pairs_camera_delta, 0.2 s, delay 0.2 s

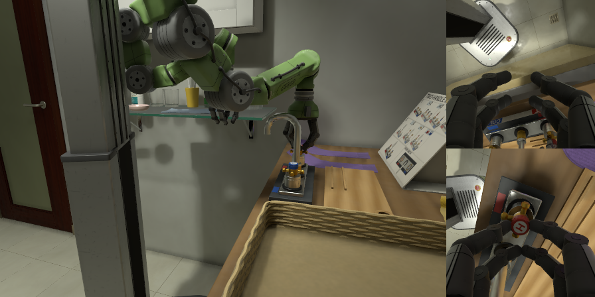R 254 -8 909, 1 97 26, 100 -2 3, 20, tips 18 -18 146, 18 18 147, -18 7 143, -18 -6 143. L 7 -101 974, 1 97 26, 64 -21 74, 24, tips 18 20 147, 18 -20 147, -18 -20 147, -18 20 147. Base. Camera 345, -1 -97 -26

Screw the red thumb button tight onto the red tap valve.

R: position x=+9 y=-1 z=+2 rotation rx=+0.0 ry=-26.3 rz=-7.0 grip=+6 thumb thumb_x=+0 thumb_y=-3 thumb_z=+0 index index_x=+0 index_y=+3 index_z=+0 middle middle_x=+0 middle_y=+2 middle_z=+0 ring ring_x=+0 ring_y=-4 ring_z=+0 | L: position x=+0 y=+0 z=+0 grip=+1 thumb thumb_x=+0 thumb_y=+0 thumb_z=+1 index index_x=+0 index_y=+0 index_z=+0 middle middle_x=+0 middle_y=+0 middle_z=+0 ring ring_x=+0 ring_y=+0 ring_z=+0 | base forward=+0 left=+0 turn_left=+0.0
